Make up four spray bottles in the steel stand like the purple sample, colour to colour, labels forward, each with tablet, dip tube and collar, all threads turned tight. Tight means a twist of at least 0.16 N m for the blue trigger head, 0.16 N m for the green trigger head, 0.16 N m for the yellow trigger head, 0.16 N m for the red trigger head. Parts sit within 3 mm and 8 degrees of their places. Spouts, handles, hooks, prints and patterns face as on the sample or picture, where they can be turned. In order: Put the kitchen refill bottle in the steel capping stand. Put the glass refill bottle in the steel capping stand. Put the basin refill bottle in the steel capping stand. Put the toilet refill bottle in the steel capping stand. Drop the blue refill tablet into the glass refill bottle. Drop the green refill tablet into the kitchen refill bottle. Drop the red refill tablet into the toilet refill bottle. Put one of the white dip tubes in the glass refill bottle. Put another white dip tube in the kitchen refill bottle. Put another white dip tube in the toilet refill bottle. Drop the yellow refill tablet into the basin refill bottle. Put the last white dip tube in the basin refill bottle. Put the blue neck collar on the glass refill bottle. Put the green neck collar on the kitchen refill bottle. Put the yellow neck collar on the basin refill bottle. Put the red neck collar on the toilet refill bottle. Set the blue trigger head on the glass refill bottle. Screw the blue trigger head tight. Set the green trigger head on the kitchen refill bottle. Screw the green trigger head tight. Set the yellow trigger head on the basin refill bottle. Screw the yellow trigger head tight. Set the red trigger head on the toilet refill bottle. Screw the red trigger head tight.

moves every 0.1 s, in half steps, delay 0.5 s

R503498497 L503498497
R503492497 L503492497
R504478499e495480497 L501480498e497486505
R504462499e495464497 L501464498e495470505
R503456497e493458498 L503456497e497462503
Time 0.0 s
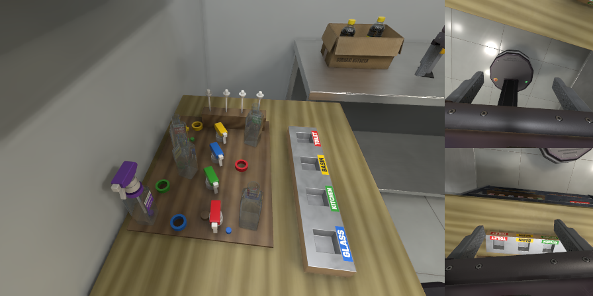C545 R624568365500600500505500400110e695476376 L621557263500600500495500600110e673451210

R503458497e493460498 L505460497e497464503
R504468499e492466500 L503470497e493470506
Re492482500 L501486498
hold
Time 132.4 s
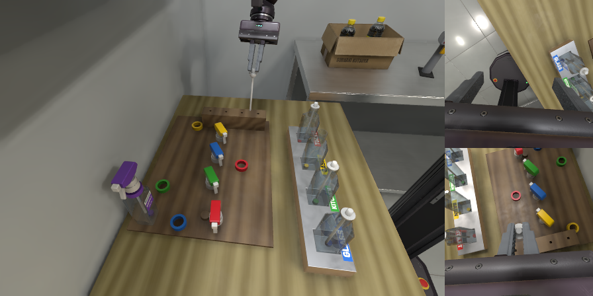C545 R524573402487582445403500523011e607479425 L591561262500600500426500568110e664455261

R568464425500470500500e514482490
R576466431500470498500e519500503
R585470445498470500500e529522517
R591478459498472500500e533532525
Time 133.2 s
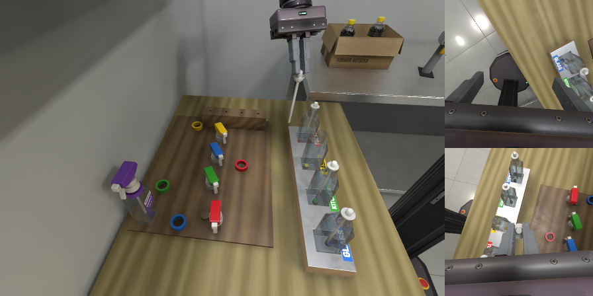C545 R549558365515582445403500475011e615472422 L591562262501600500426500568110e664455261

R506514499e489512507
R502504500e494504501
hold
hold
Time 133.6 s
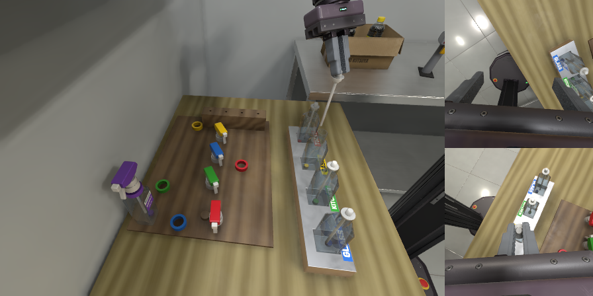C545 R565556361522582447407500462011e623482428 L591561262500600500426500568110e664455261

hold
hold
R502502500
R502504500e491514506
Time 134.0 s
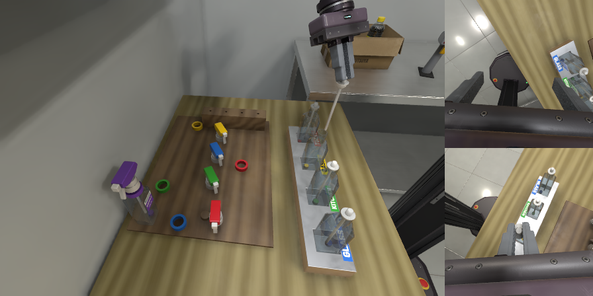C545 R566559360522582447408500462011e622484428 L590562262501600500426500568110e664455261

R502506501e490522509
R505512503e492518508
R504530501e485514506
R504548501e478512503
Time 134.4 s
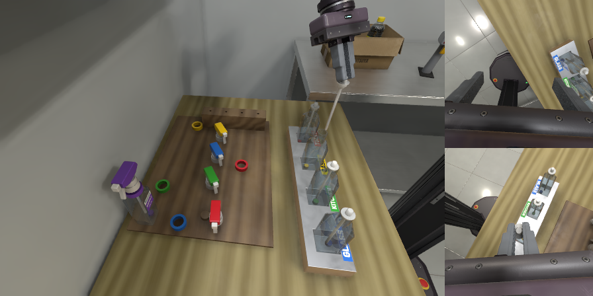C545 R566559361522582447407500462011e622484428 L591561262500600500426500568110e664455261

R502562500
R502572500
R502576501
R504574501500500502500
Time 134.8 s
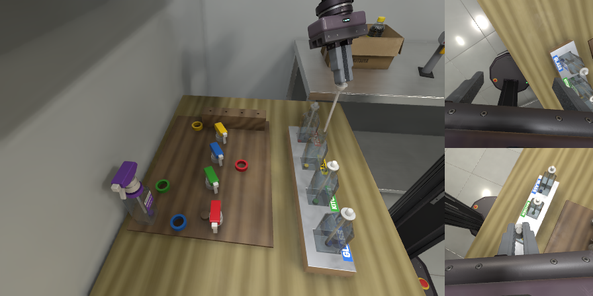C545 R566562361522582447407500462011e620488430 L591561262500600500426500568110e664455261

R504568501
R504558501
R504542501
R502528501
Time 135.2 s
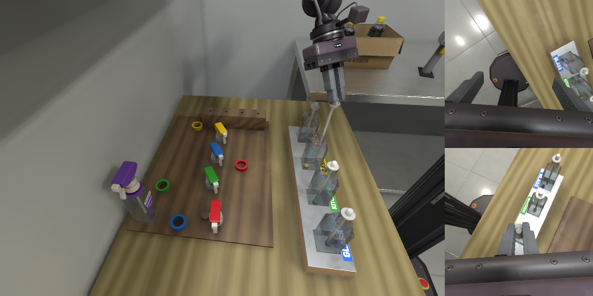C545 R566577361522581446408500462011e614490431 L591561262500600500426500568110e664455261

R502516501
R504506499
R504502499
hold
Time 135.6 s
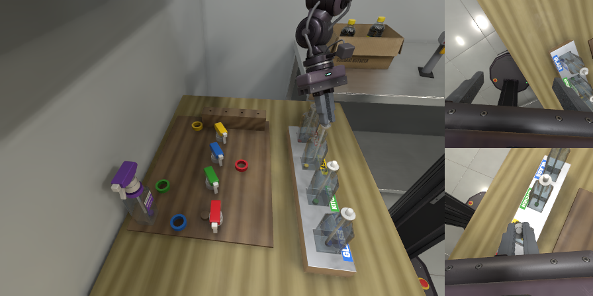C545 R566592361522582447408500462011e607493430 L591561262500600500426500568110e664455261

hold
R502498501500500500515
hold
hold
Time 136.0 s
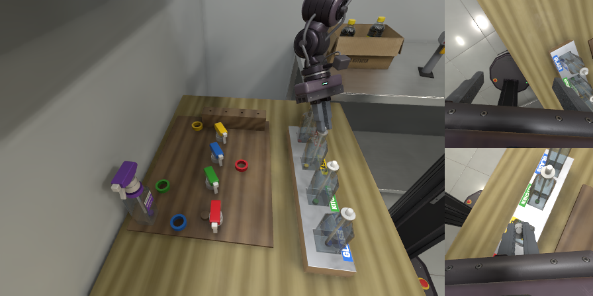C545 R566595361522582447408500462011e605493430 L591561262500600500426500568110e664455261

hold
hold
hold
hold
hold
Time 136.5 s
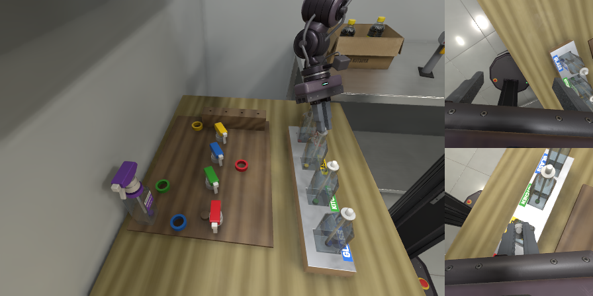C545 R566595361522582447408500462011e605493430 L591561262500600500426500568110e664455261

R502484500500500500531
R499470496
R477468483500504500500
R453472469502508501500
R432484457502518501500
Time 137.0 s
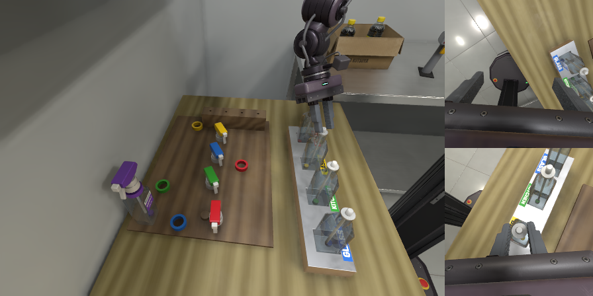C545 R566595361522582447408500462026e605493430 L591561262500600500426500568110e664455261

R417496449502528501500e447538495
R415506447504532501500e442540492
R417512451504536501500e440534482
R422518454505536503500e441532478
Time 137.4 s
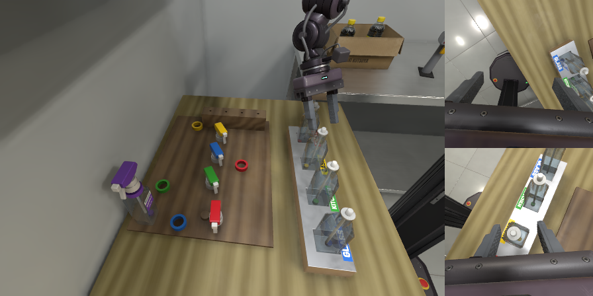C545 R560589357520582447406500465057e604494430 L591561262500600500426500568110e664455261

R423522456505536503500e440532474
R421524456504538501500
R421528458504538501500
R420532460506536500500
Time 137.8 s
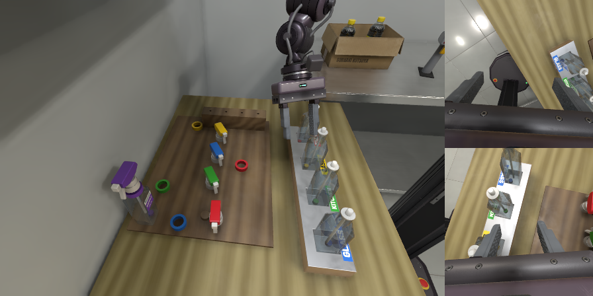C545 R541590346507584446401501488057e591501428 L590562262501600500426500568110e664455261

R421534464506536500500
R421536466504538501500
R421536466504538499500
R420538469506536499500
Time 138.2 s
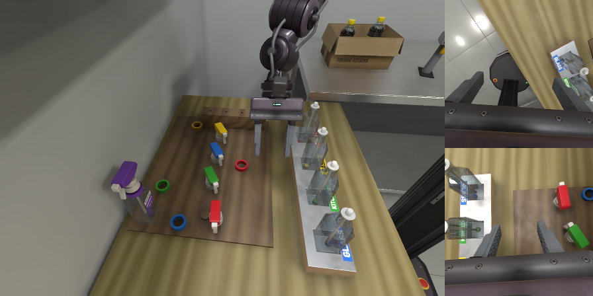C545 R523596336492586449401500516057e578508421 L591561262500600500426500568110e664455261

R420540471506536499500
R421542474506536499500
R420544477504536499500
R420546479504534499500e461534411
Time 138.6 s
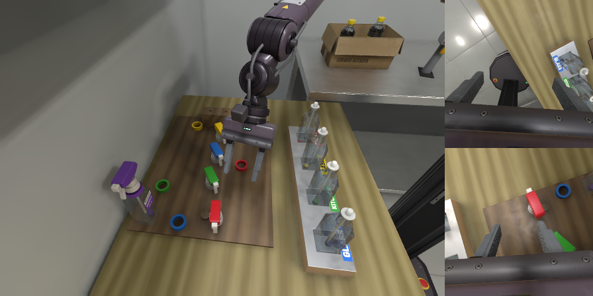C545 R504605328480588456410501544057e565515410 L591561262500600500426500568110e664455261

R421548483504532499500
R431546487502524500500
R449546492502512500500
R472536497502504501500
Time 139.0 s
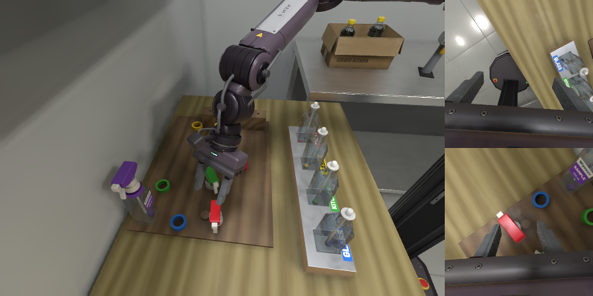C545 R485614321471590467425501567057e555523394 L591561262500600500426500568110e664455261

R492528502
R501514504
hold
hold
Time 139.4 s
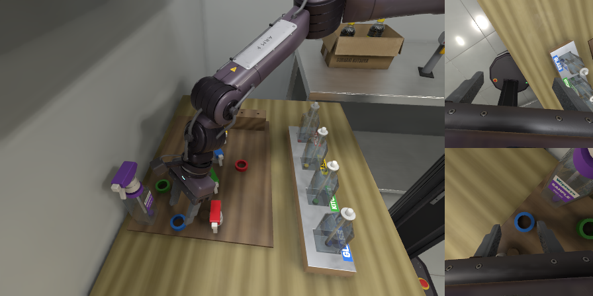C545 R468626317467591474439500579057e549530375 L590562262500600500426500568110e664455261

hold
R504506501500502500500
R504514501
R504518501
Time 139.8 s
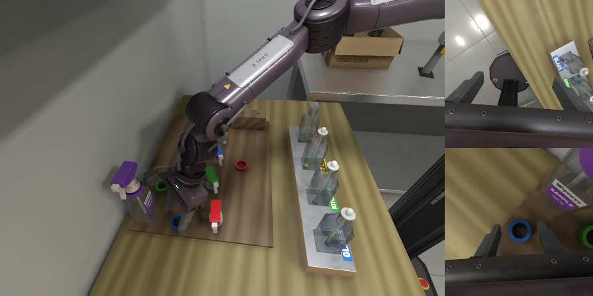C545 R468629317466591474439500579057e549533371 L591561262500600500426500568110e664455261

R505520503
R505518503
R504516501
R504508501
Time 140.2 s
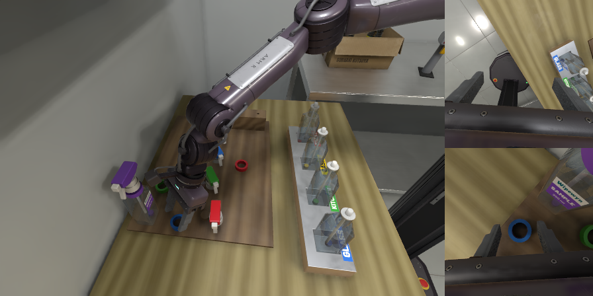C545 R468631317466591475439500580057e549534370 L591561262500600500426500568110e664455261

hold
hold
hold
hold
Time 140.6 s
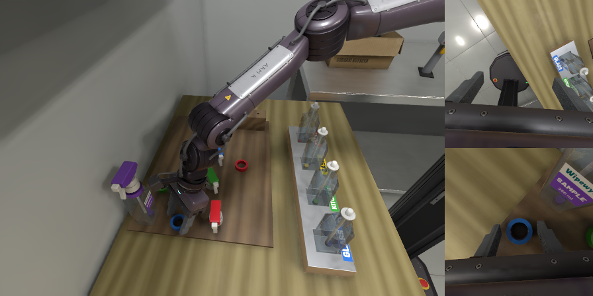C545 R468636318466591475439500580057e550536368 L591561262500600500426500568110e664455261

hold
hold
hold
R504496501500500500480
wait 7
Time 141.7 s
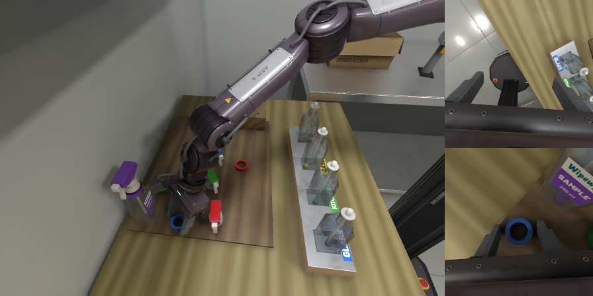C545 R468636318466591475439500580057e550536368 L591561262500600500426500568110e664455261

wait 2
R506480500500500500492
R508460500
R520436499500498500500
R538422497500496500500
R558420494500494500500
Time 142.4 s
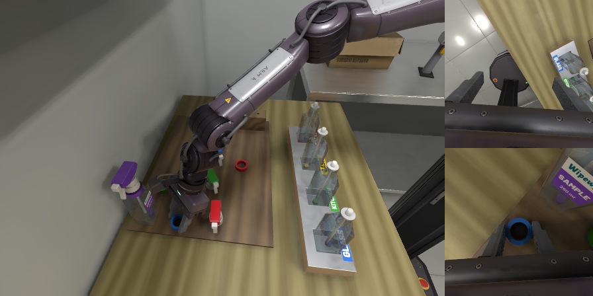C545 R468636318466591475439500580041e550536368 L591561262500600500426500568110e664455261

R574424490500492500500
R584434489500492500500
R589442486500492498500
R593446483500490498500
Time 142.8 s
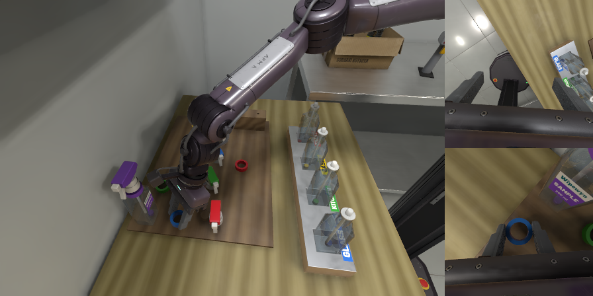C545 R470626317467591474439500579040e550529378 L590562262501600500426500568110e664455261

R595450482500490498500
R597454484500492500500
R597456484500492500500
R596456482500490498500
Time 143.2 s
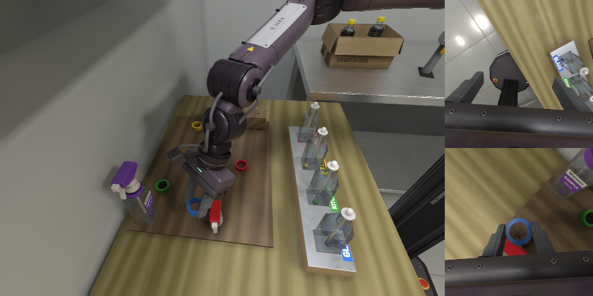C545 R487611315467590472434499575040e553522392 L591561262500600500426500568110e664455261

R598458479500490498500
R598462479500492500500
R600466481502492500500
R600468479500492500500
